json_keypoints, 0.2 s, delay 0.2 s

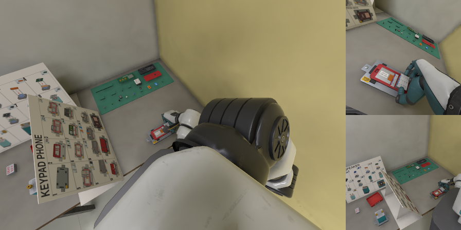R 252 -272 25, 6 20 -98, 95 -31 0, 22, tips 17 20 107, 17 72 108, 6 44 66, -10 41 59, -21 40 54. Base. Head -50 60. Camera 30 -55 684, 32 -38 -87, -76 -64 0
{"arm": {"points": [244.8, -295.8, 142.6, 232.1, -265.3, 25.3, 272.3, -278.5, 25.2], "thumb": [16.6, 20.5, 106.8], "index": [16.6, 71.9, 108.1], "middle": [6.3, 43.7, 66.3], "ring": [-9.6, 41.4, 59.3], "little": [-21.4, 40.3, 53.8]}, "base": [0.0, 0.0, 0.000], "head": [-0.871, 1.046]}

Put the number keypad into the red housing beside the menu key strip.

{"arm": {"points": [242.6, -296.3, 139.1, 236.6, -267.2, 22.0, 262.6, -275.7, 21.7], "thumb": [16.5, 23.5, 105.8], "index": [16.9, 67.7, 106.9], "middle": [6.2, 43.7, 66.9], "ring": [-9.7, 41.5, 59.1], "little": [-21.3, 40.6, 54.1]}, "head": [-0.871, 1.045]}
